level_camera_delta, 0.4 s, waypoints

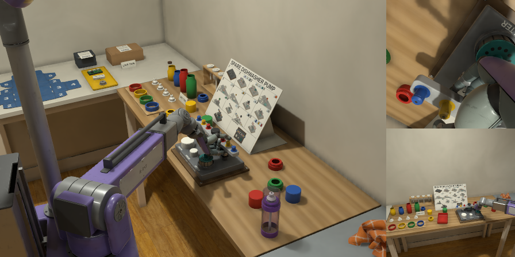R 88 895 1410, 94 17 29, -17 98 -5, 22, tips 15 19 122, 15 76 123, 6 36 87, -9 31 79, -18 32 70. Base. Camera 1856, -2 50 87, 100 5 0

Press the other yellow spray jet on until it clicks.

R500500501500500500492t500504500i500491500m500499500r500500499l501500500 B500500500
